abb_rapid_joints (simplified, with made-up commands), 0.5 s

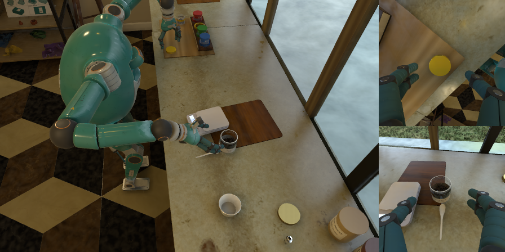R joints 119 132 -113 118 -69 29 -108, 447 -483 125, 80 22 -56, 28 -96 2, 101, tips 0 -60 146, 12 59 147, -12 59 147. L joints 85 82 -51 136 -76 95 -67, 325 226 70, 3 1 -100, -80 -61 -3, 91, tips 0 55 145, 12 -54 147, -12 -54 146. Torso joints 465. Base. Camera 283 -1107 983, 7 62 -78, 99 -10 1
T_ROB_R: MoveAbsJ [118.6,132.0,-112.7,118.2,-69.4,29.0,-108.0], v10, fine, tool0;
T_ROB_R: g_MoveTo 101.1;
T_ROB_R: Set_thumb [0.0,-59.5,145.6];
T_ROB_R: Set_index [11.5,58.7,146.8];
T_ROB_R: Set_middle [-11.5,58.6,146.7];
T_ROB_L: MoveAbsJ [84.5,81.6,-51.1,136.4,-75.9,94.9,-66.6], v10, fine, tool0;
T_ROB_L: g_MoveTo 91.4;
T_ROB_L: Set_thumb [0.0,54.7,145.4];
T_ROB_L: Set_index [11.5,-53.6,146.6];
T_ROB_L: Set_middle [-11.5,-53.9,146.4];
Set_torso [464.5];
Set_base [0.0,0.0,0.0];

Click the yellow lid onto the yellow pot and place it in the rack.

T_ROB_R: MoveAbsJ [118.7,132.0,-112.8,118.2,-69.3,29.0,-108.1], v10, fine, tool0;
T_ROB_R: g_MoveTo 101.8;
T_ROB_R: Set_thumb [0.0,-60.5,145.5];
T_ROB_R: Set_index [11.5,58.4,146.5];
T_ROB_R: Set_middle [-11.5,59.0,146.6];
T_ROB_L: MoveAbsJ [79.6,81.9,-53.0,137.5,-81.7,91.7,-67.7], v80, fine, tool0;
T_ROB_L: g_MoveTo 61.2;
T_ROB_L: Set_thumb [0.0,40.7,145.4];
T_ROB_L: Set_index [11.5,-35.5,146.6];
T_ROB_L: Set_middle [-11.5,-35.0,146.4];
Set_base [0.2,0.1,0.0];
